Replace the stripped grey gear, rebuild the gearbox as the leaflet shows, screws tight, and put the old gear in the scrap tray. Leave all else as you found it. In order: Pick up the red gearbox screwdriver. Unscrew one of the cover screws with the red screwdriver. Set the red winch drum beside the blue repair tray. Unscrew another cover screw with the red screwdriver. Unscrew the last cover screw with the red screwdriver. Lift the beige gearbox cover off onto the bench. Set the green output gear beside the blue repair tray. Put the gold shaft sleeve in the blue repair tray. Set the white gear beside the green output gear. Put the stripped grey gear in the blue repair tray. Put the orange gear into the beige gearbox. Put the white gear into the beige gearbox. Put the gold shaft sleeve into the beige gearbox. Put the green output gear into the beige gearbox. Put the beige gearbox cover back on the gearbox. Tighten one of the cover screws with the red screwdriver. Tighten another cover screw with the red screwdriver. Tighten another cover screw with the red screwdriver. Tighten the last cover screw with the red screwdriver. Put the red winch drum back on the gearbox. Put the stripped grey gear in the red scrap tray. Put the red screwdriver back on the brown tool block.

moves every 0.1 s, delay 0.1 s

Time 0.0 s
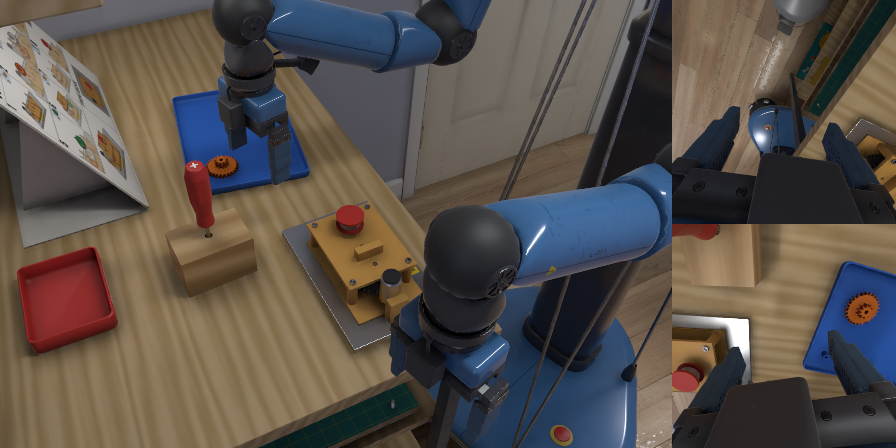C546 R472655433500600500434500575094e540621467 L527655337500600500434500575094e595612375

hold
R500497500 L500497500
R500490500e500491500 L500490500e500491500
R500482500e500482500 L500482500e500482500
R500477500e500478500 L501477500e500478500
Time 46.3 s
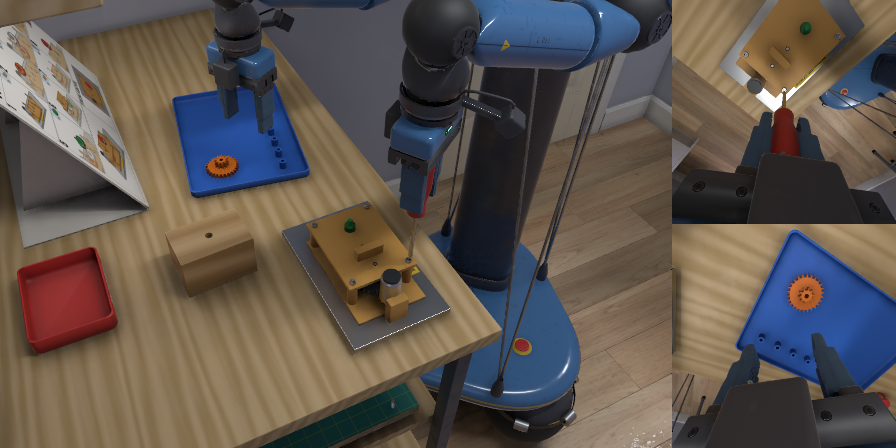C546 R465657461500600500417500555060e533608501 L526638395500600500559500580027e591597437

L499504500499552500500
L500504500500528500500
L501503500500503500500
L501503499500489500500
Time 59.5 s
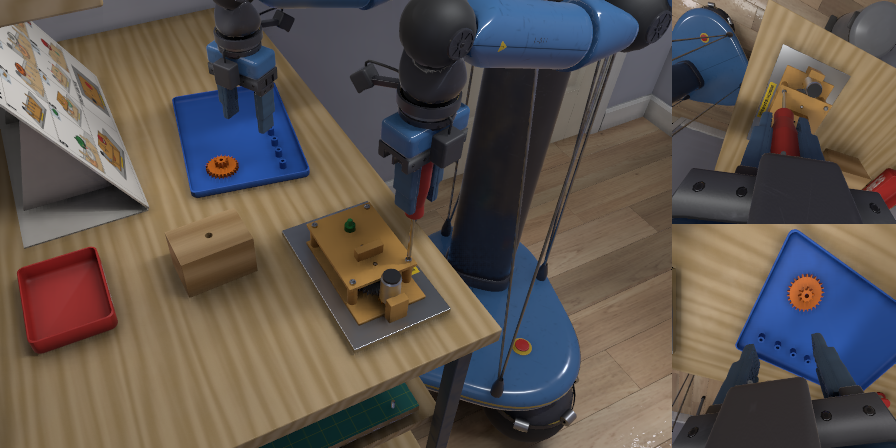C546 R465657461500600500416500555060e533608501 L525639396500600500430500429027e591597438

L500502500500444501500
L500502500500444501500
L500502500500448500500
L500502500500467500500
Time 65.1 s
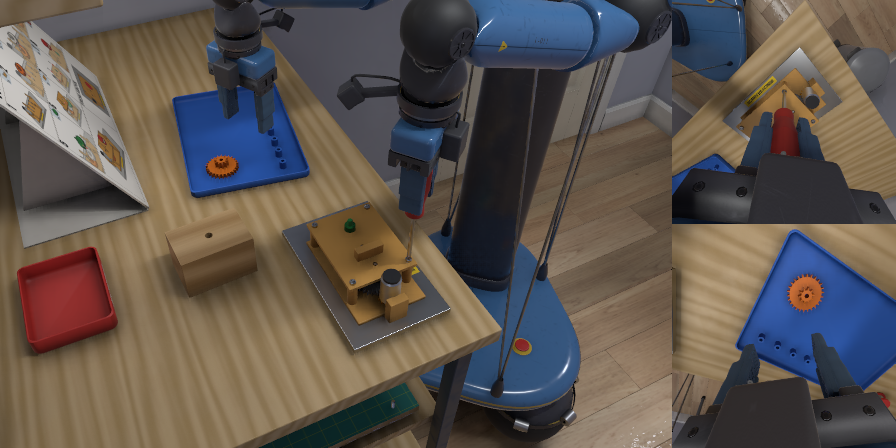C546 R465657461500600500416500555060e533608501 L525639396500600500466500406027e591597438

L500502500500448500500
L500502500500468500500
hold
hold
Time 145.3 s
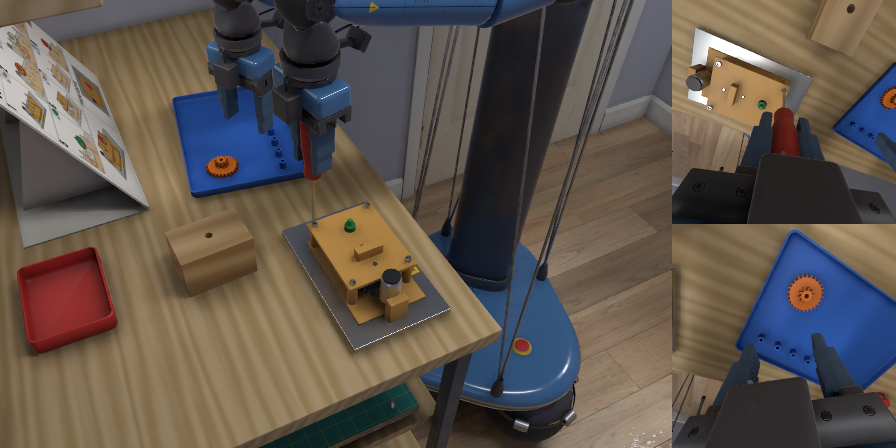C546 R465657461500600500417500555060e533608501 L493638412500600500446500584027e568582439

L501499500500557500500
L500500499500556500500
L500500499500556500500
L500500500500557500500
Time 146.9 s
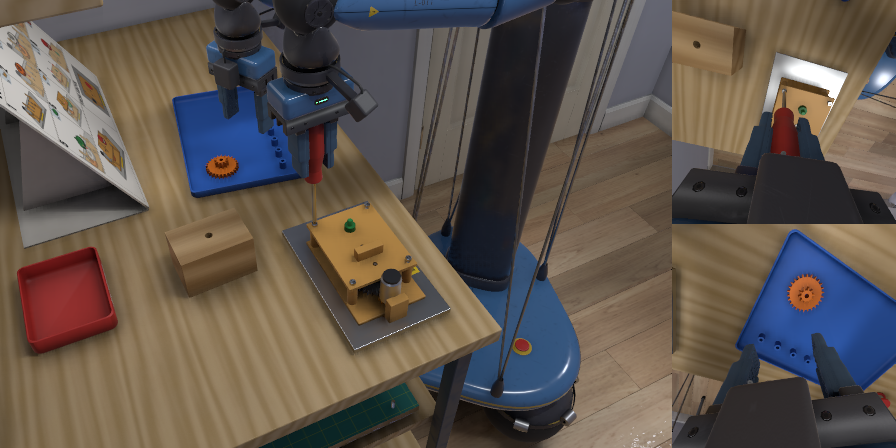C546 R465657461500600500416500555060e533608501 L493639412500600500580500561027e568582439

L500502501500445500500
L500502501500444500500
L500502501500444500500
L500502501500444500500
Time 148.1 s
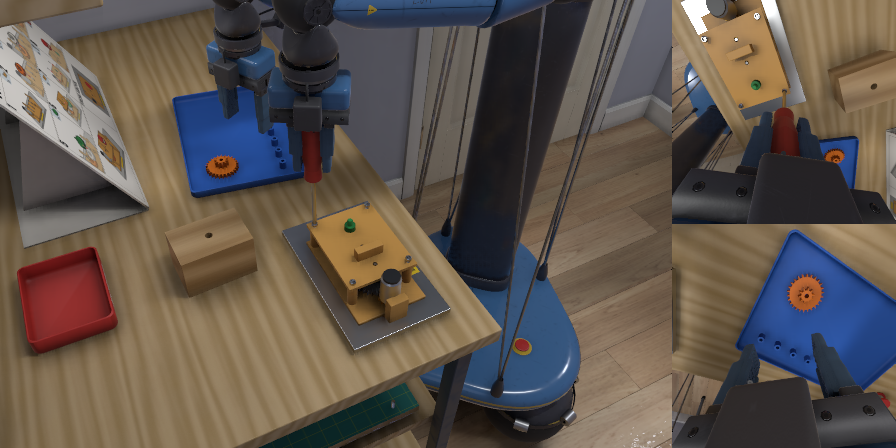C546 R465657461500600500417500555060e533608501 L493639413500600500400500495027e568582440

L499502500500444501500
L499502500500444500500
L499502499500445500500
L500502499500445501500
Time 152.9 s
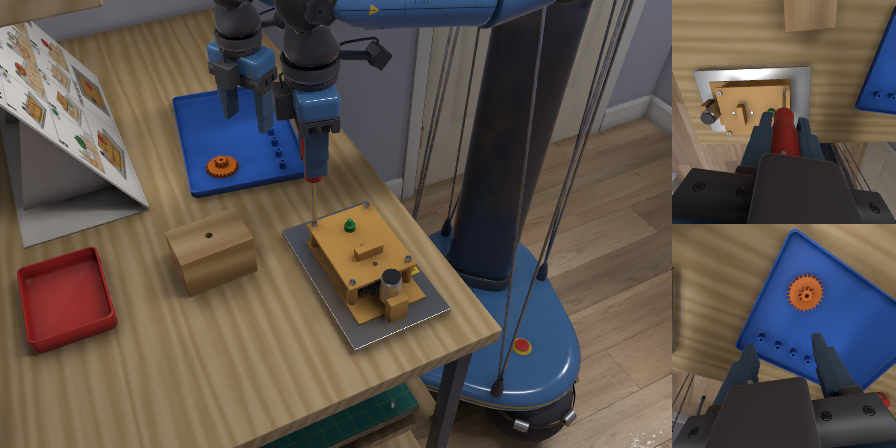C546 R465657461500600500417500555060e533608501 L493639412500600500466500594027e568582440

L500502500500445501500
L500502500500444501500
L499502500500444500500
L499502500500445500500
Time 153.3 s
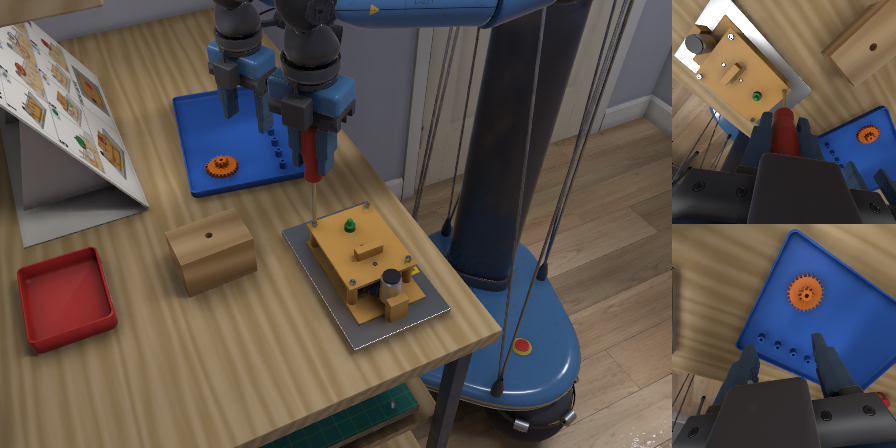C546 R465657461500600500417500555060e533608501 L493639413500600500407500536027e568582440

L499502500500445501500
L500502500500444501500
L500502500500444501500
L500502500500444501500
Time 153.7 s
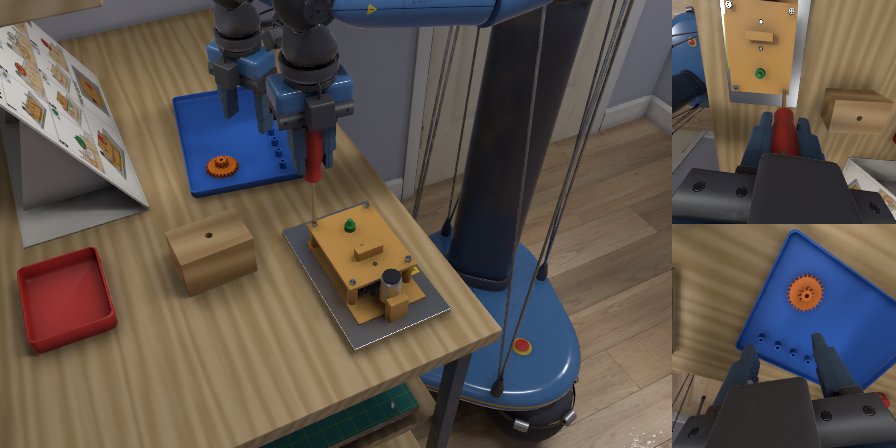C546 R465657461500600500416500555060e533608501 L493639413500600500411500454027e568582440

L500502499500445501500
L500502499500445501500
L499502499500444500500
L499502500500448500500
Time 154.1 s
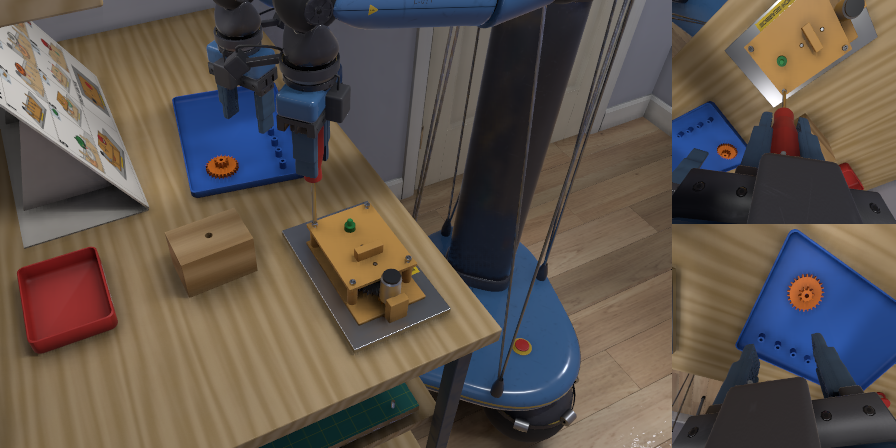C546 R465657461500600500417500555060e533608501 L493639412500600500475500403027e568582439

L500502500500468501500
L500502500500489501500
hold
hold
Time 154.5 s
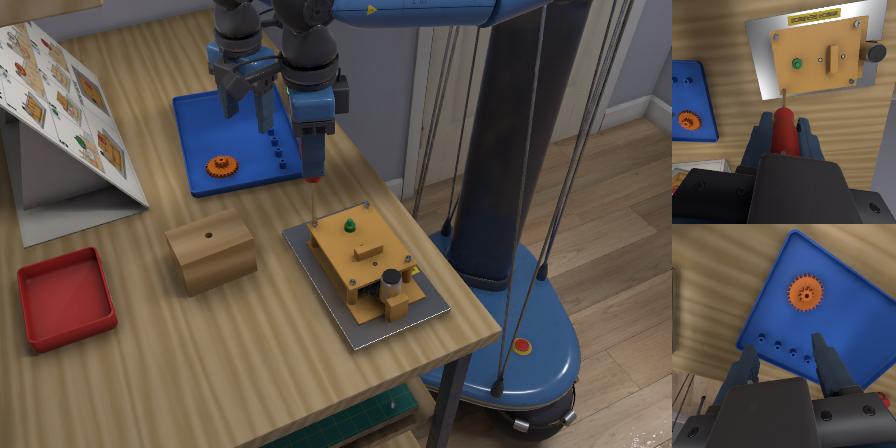C546 R465657461500600500417500555060e533608501 L492639412500600500514500401027e568582439

L500498500500502501500
L500495500500509501500
L500495500500528500500
L500497500500547499500
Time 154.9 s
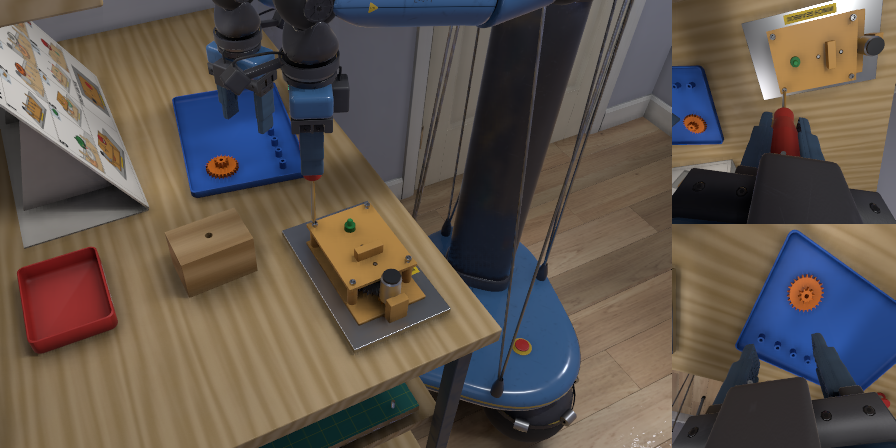C546 R465657461500600500417500555060e533608501 L492637412499600500501500400027e568582439

L500499501500555500500
L501499501500556500500
L501500501500556500500
L500499500500556500500
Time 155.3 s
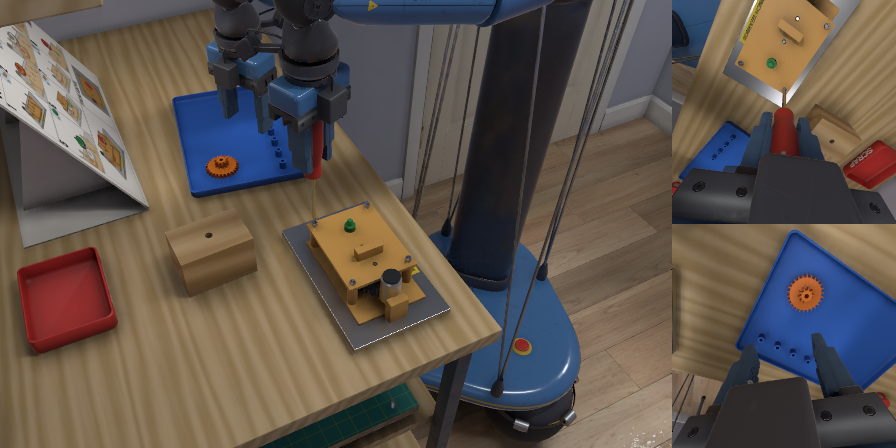C546 R465657461500600500417500555060e533608501 L493637412500600500427500432027e568582440

L500500500500557500500
L501499500500557500500
L501499500500556500500
L501500500500556500500
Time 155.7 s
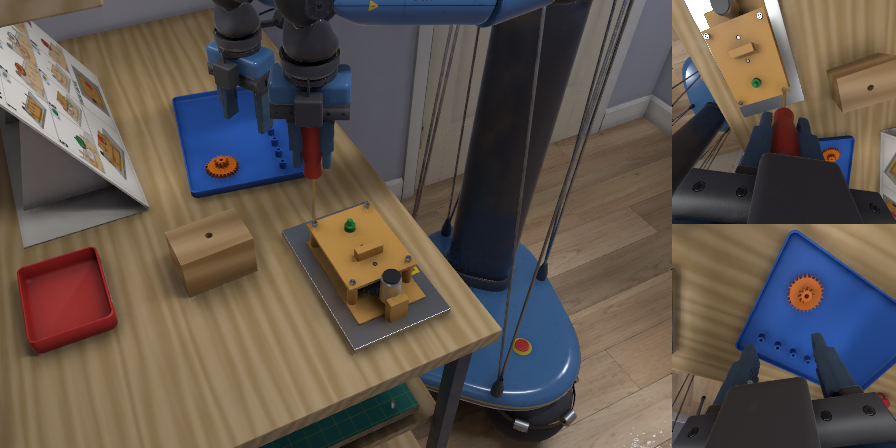C546 R465657461500600500417500555060e533608501 L493637412500600500401500513027e568582440

L501500500500557500500
L501500500500556500500
L500499500499556500500
L500499500499557500500
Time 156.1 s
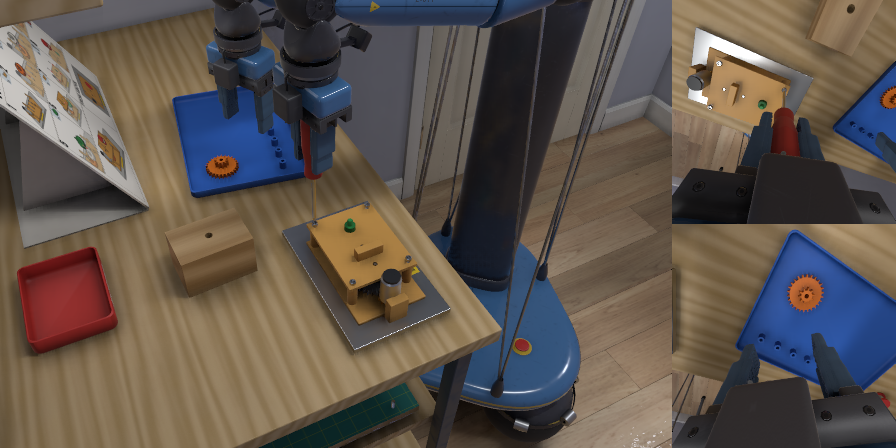C546 R465657461500600500417500555060e533608501 L493637412500600500446500584027e568582439

L500500500500556500500
L500500499500556499500
L500499499500557500500
L500499500500557500500
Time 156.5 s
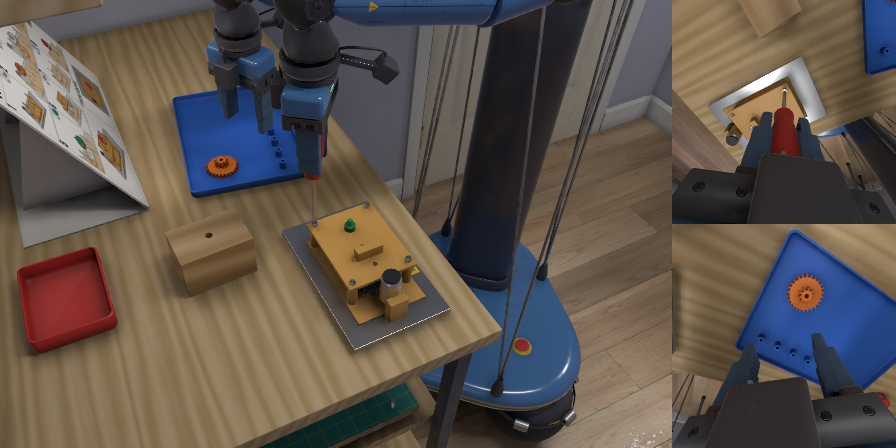C546 R465657461500600500417500555060e533608501 L493637412500600500530500595027e568582439

L500500500499556500500
L500500500499556500500
L500502500500557500500
L500504500500552500500
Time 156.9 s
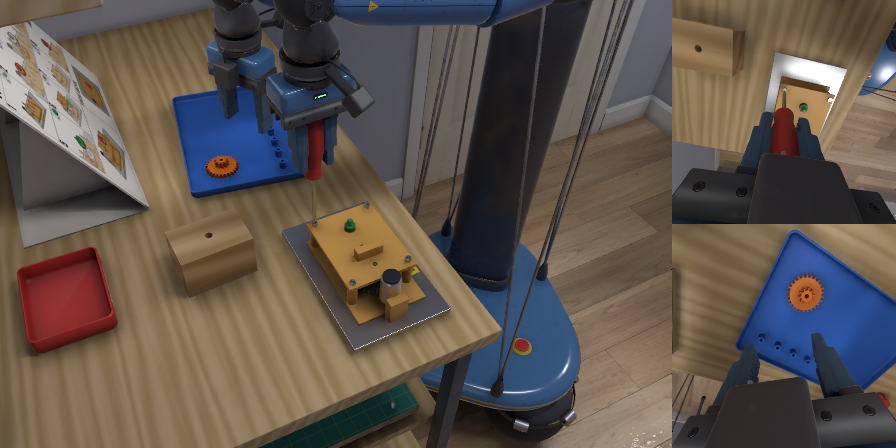C546 R465657461500600500417500555060e533608501 L493637412500600500593500538027e568582439

L500503500500528500500
L500503500500503500500
L500502500500489500500
L500502500500481501500
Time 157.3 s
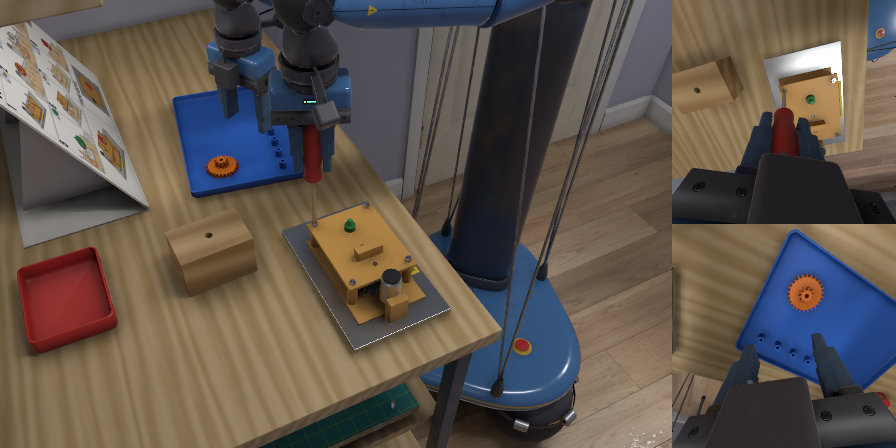C546 R465657461500600500417500555060e533608501 L493639412500600500600500507027e568582439

L501502500500466501500
L500502500500452500500
L500502500500446500500
L500502500500444500500
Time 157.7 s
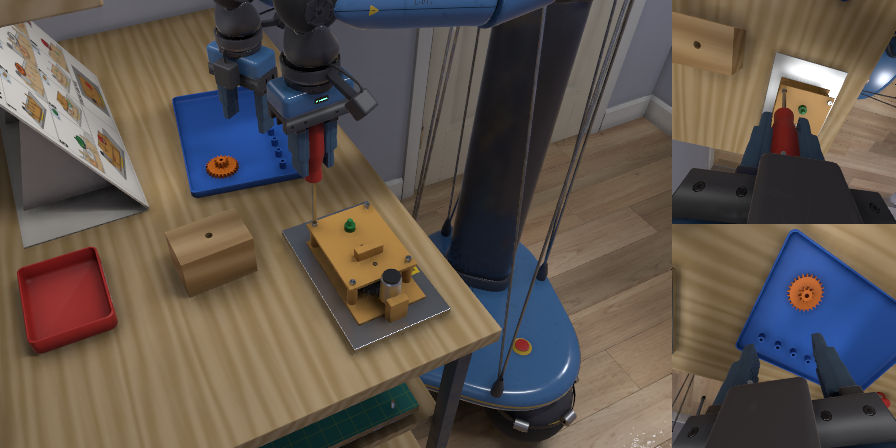C546 R465657461500600500417500555060e533608501 L493639412500600500580500560027e568582439

L500502500500444501500
L500502501500445501500
L500502501500444501500
L500502500500444500500
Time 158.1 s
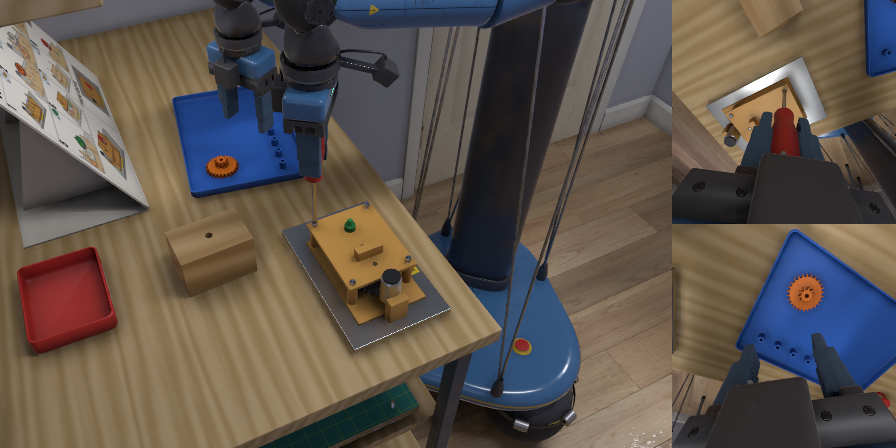C546 R465657461500600500416500555060e533608501 L493639412500600500508500600027e568582439

L500502500500444500500
L500502500500444501500
L500502500500444501500
L500502500500444501500
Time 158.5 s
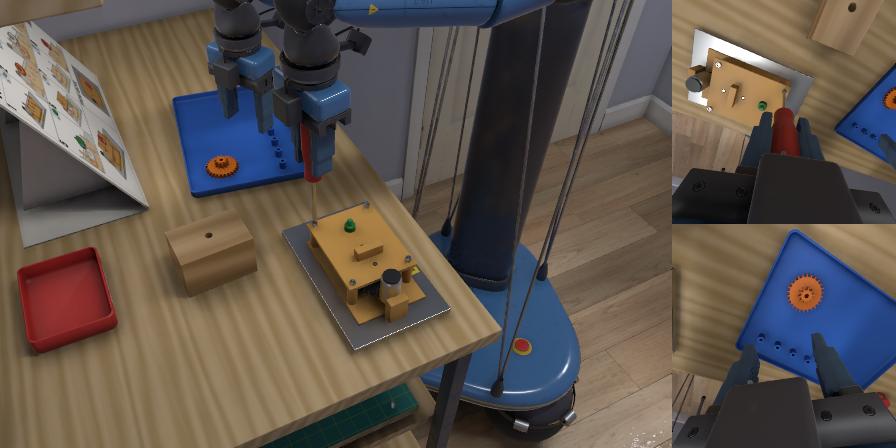C546 R465657461500600500417500555060e533608501 L493639412500600500430500572027e568582440

L499502500500445500500
L499502500500444500500
L499502500500444501500
L500502500500444501500
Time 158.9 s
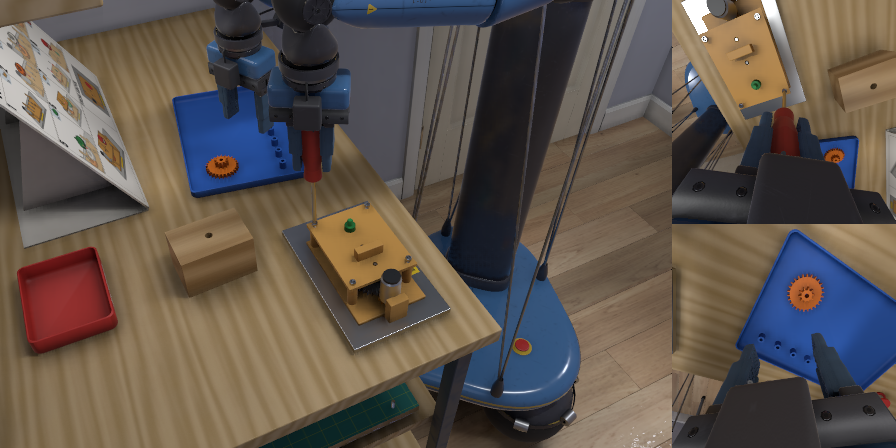C546 R465657461500600500417500555060e533608501 L493638413500600500400500495027e568582439

L500502500500444501500
L500502500500444501500
L500502500500445500500
L500502499500445500500
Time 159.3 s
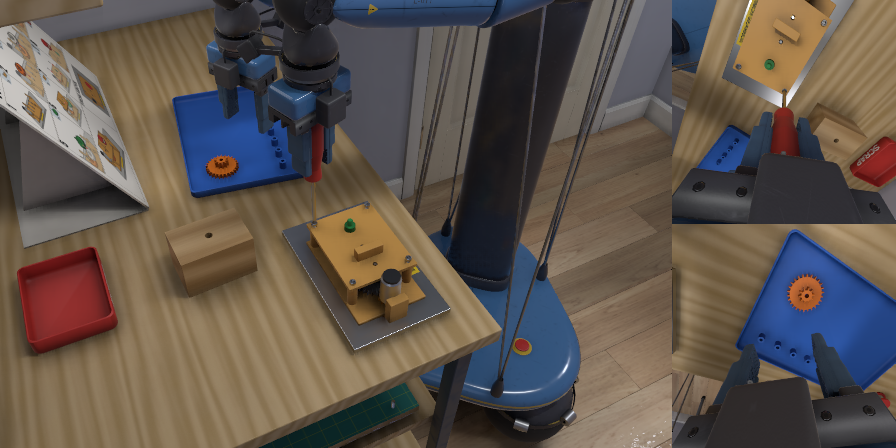C546 R465657461500600500417500555060e533608501 L493638412500600500438500422027e568582440

L500502499500444500500
L500502499500448501500
L500502500500468501500
L500502500500488500500
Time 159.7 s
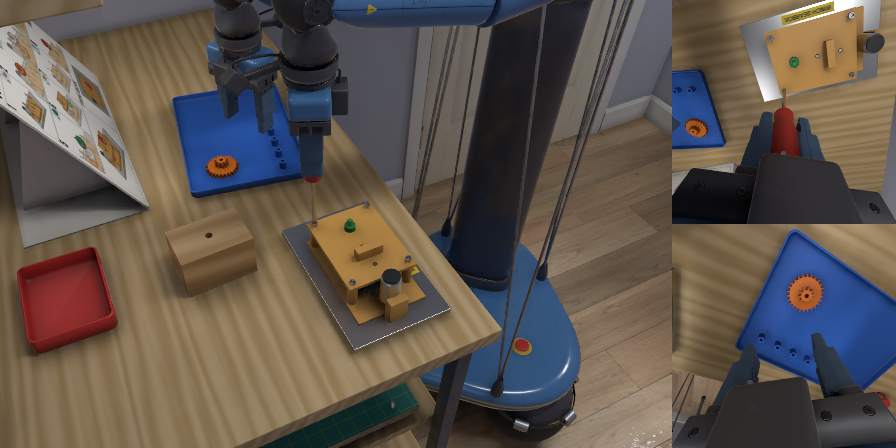C546 R465657461500600500417500555060e533608501 L492638412500600500509500400027e568582439

hold
hold
L500498500500503501500
L500495500500509501500
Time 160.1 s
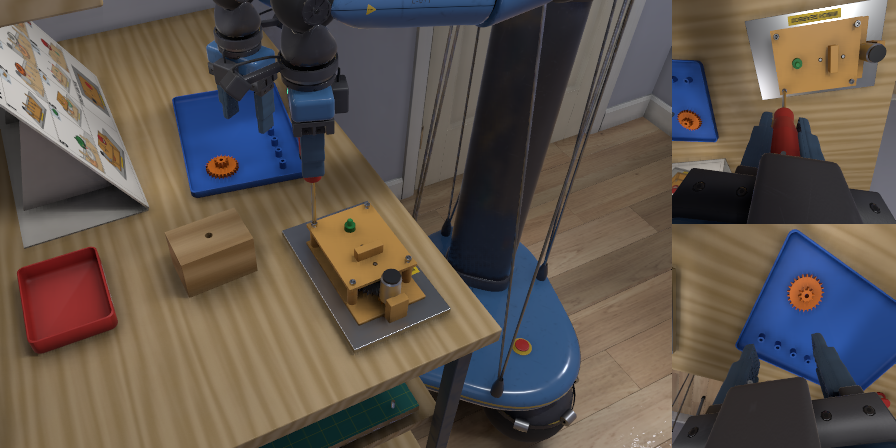C546 R465657461500600500417500555060e533608501 L492638412500600500513500401027e567581439

L500495500500526500500
L500497501500545500500
L501499501500553500500
L501500501500553500500
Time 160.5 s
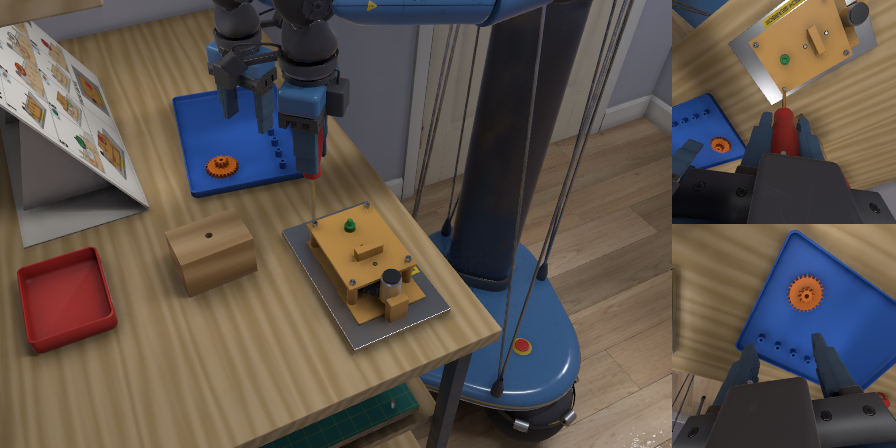C546 R465657461500600500417500555060e533608501 L492637412500600500464500407027e568582439

L500500500500554500500
L500500500500554500500
L500502500500554500500
L501504500500550500500
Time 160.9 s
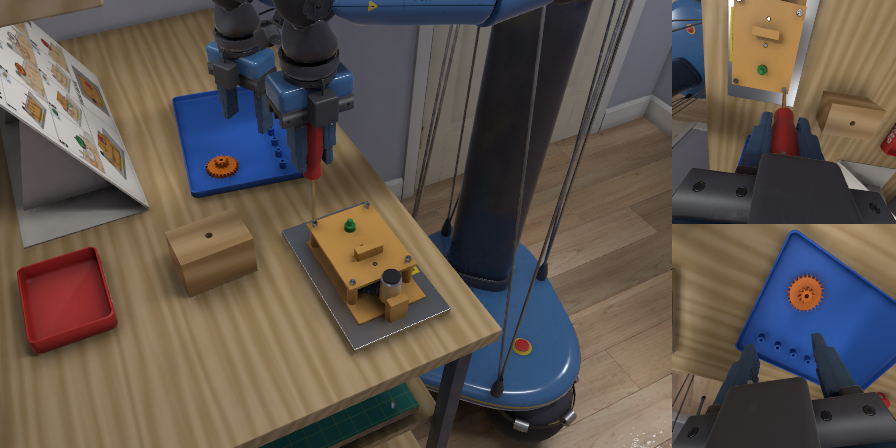C546 R465657461500600500417500555060e533608501 L492637412500600500407500464027e568582439

L501503500500527500500
L500503500500502500500
L500502501500489500500
L500502501500481500500
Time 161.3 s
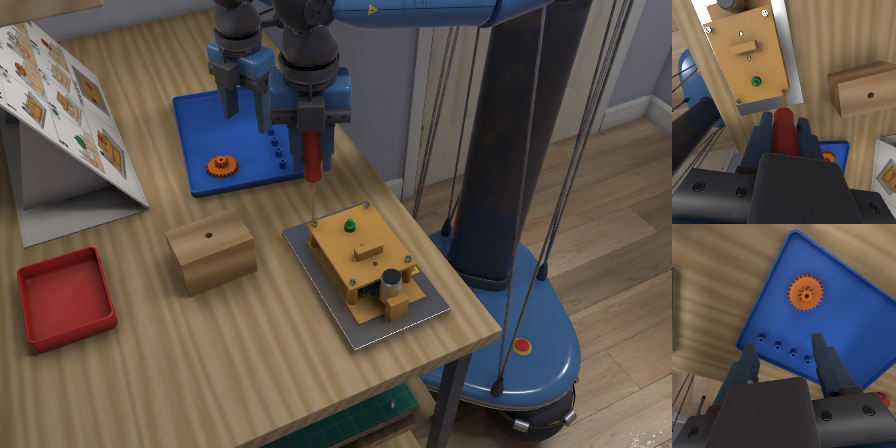C546 R465657461500600500417500555060e533608501 L493638412500600500400500493027e568582439

L500502500500466500500
L500502500500453500500
L500502500500447500500
L500502500500449500500
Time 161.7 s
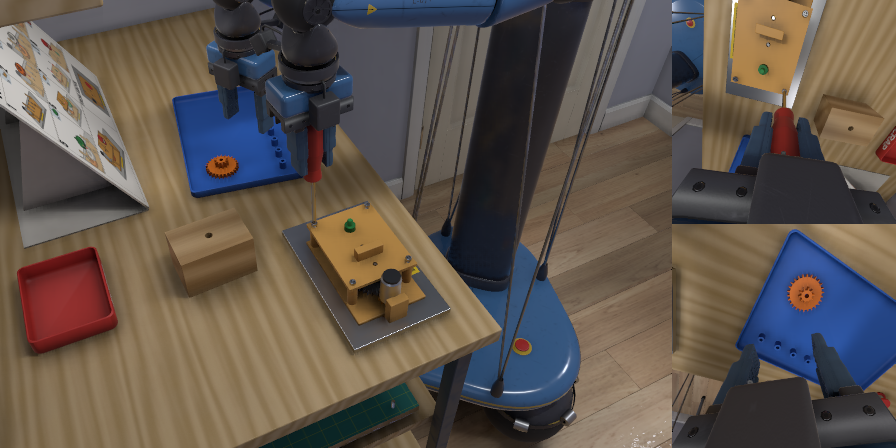C546 R465657461500600500417500555060e533608501 L492638412500600500420500440027e568582439

L500502500500468500500
hold
hold
L500502500500499501500
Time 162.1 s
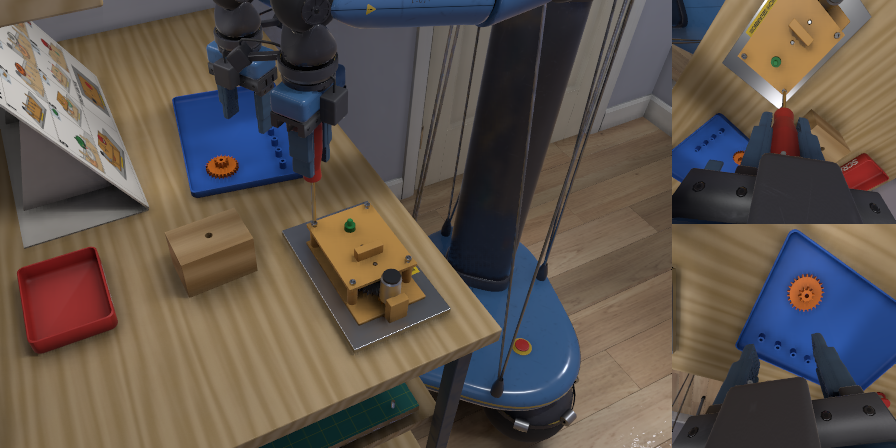C546 R465657461500600500417500555060e533608501 L492638412500600500448500415027e567581439

hold
hold
L500497500500502500500
L500492500500509500500
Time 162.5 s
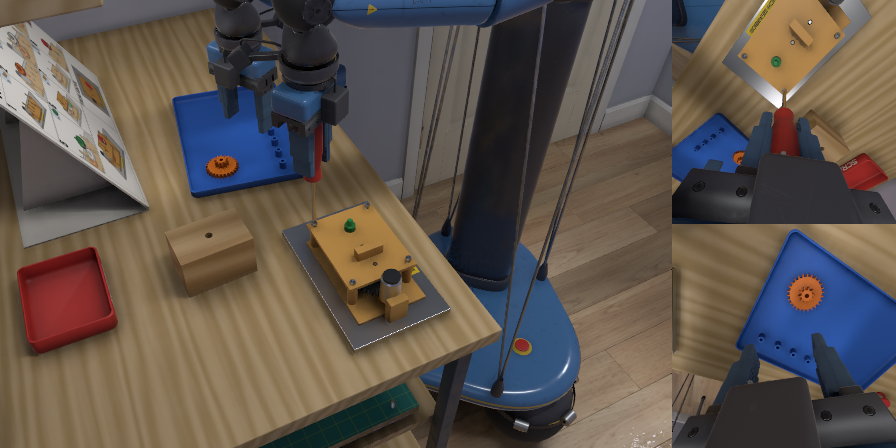C546 R465657461500600500417500555060e533608501 L493638412500600500448500415027e568582439

L502493498500528500500
L504497494500546500500
L507499489500554500500
L508499485500555500500
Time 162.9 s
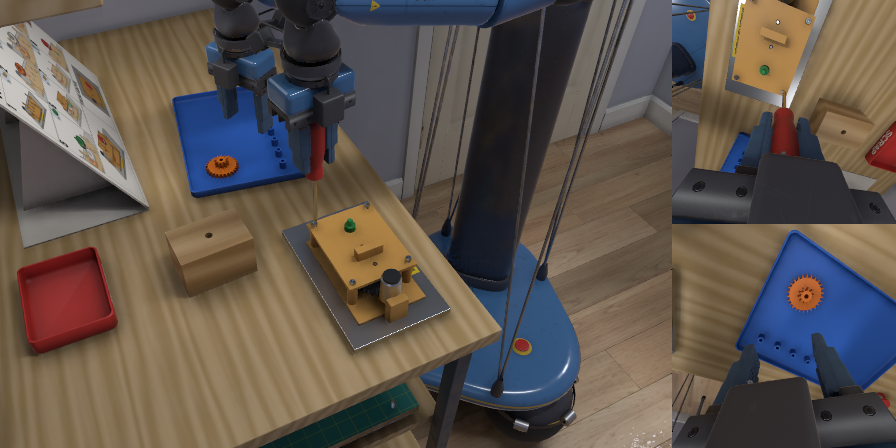C546 R465657461500600500417500555060e533608501 L493636410500600500413500452027e568582439

L510500481500554500500
L511500479500554500500
L512500478500554500500
L513499477499553499500
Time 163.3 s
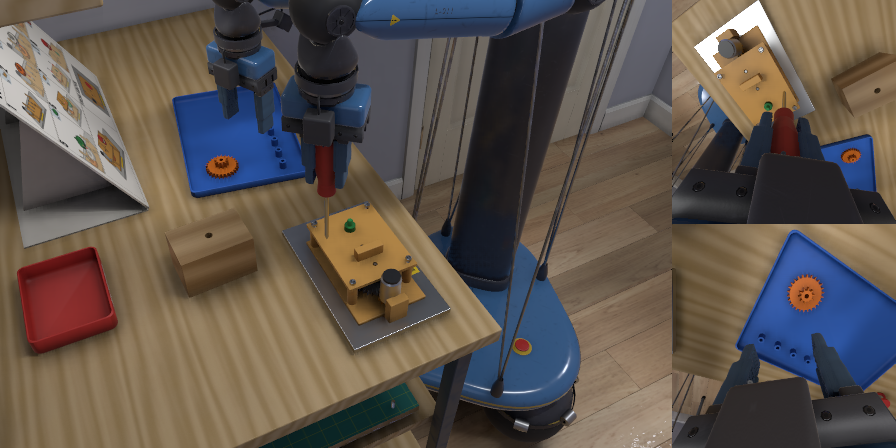C546 R465657461500600500417500555060e533608501 L498636402499600500406499533027e571583435

L512499477499553499500
L511500478500553500500
L511500479500554500500
L510500482500555500500
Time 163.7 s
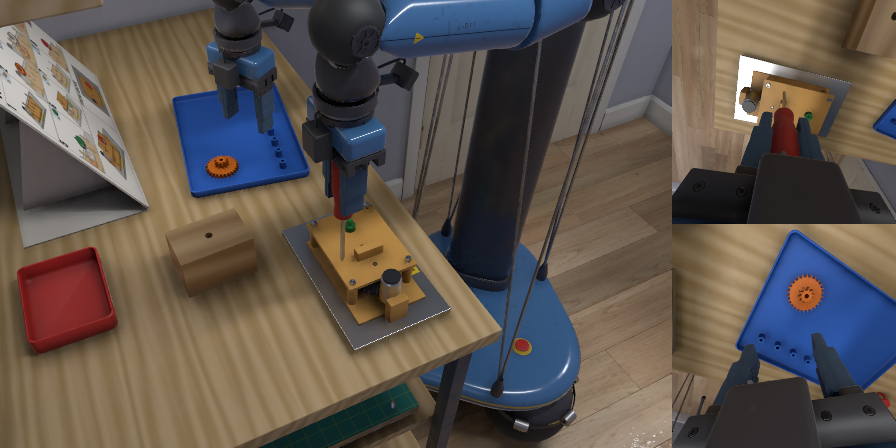C546 R465657461500600500417500555060e533608501 L503636392500600500460500592027e573583431

L507499486500556500500
L504499490499556500500
L502502495499556500500
L501505499500556500500
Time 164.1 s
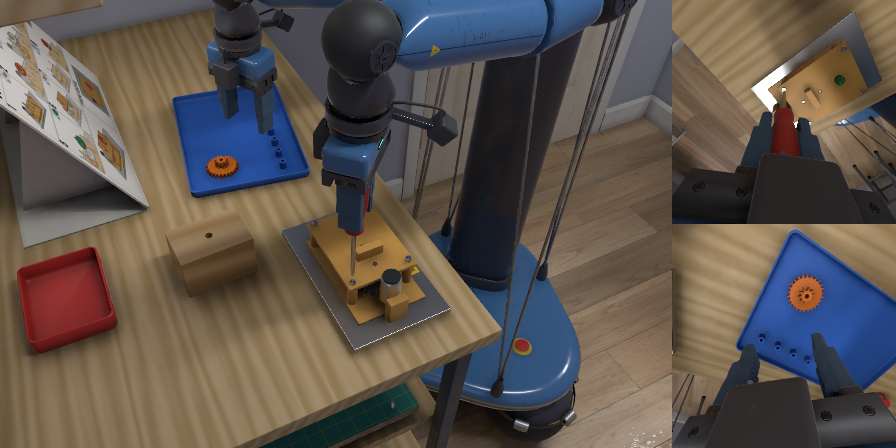C546 R465657461500600500417500555060e533608501 L506637386500600500544500590027e574583428

L500506500500556500500
L499505500499555500500
L499504500499532500500
L500503500500499500500
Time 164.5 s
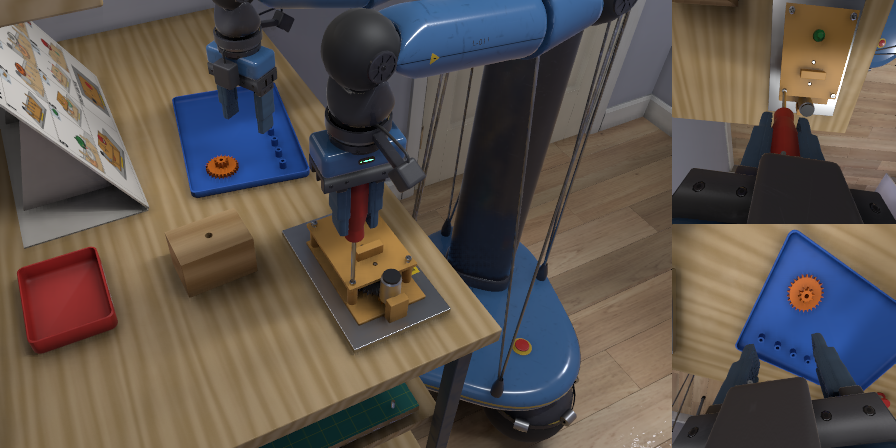C546 R465657461500600500417500555060e533608501 L506639386500600500595500531027e574583428

L501503500500472500500
L501502500500454501500
L501502500500446500500
L500502500500445500500
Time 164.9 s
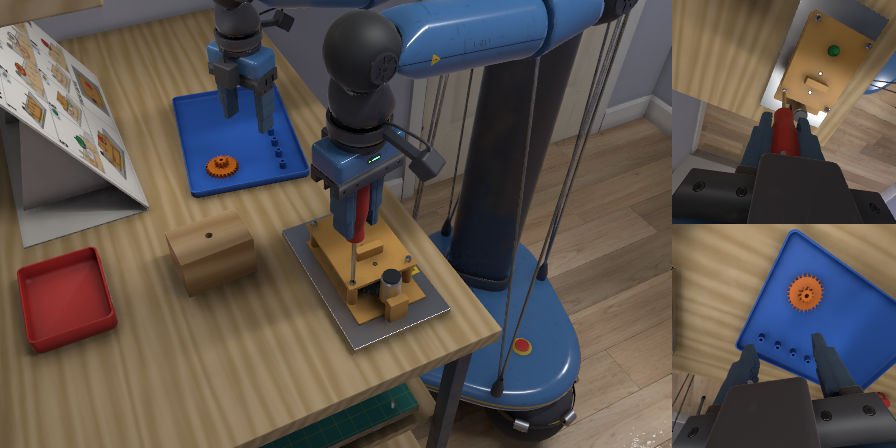C546 R465657461500600500416500555060e533608501 L506639386500600500570501572027e574583428

L500502501500445500500
L500501501500445500500
L500501500500445500500
L500502500500444501500
